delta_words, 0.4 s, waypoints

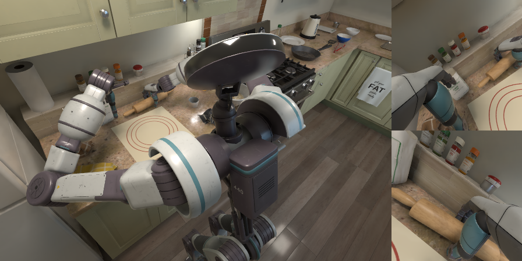R -266 852 1125, -14 98 13, -73 -19 66, 72, tips 21 11 153, 30 104 155, 5 104 154. L -418 696 847, 0 100 0, 60 0 -80, 119, tips 21 13 152, 30 -130 154, 6 -130 154. Base. Camera 1796, 3 71 71, 100 -4 0

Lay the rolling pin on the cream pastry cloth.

R right 0 close 27t500515500i500485500m500484500 L right 0
